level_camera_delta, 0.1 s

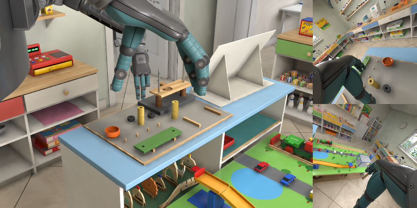R 3 197 470, 0 100 0, 100 0 7, 96, tips 15 -12 123, 21 106 124, 4 106 125, -13 107 122. L -63 540 1206, 1 100 1, -19 -1 98, 84, tips 15 3 124, 24 -97 125, 7 -97 125, -10 -41 66. Base. Camera 682, 0 44 90, 100 -1 0

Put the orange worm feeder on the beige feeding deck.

R500500500 L467516462499519501499t500500500i500500500m500500500r500500499
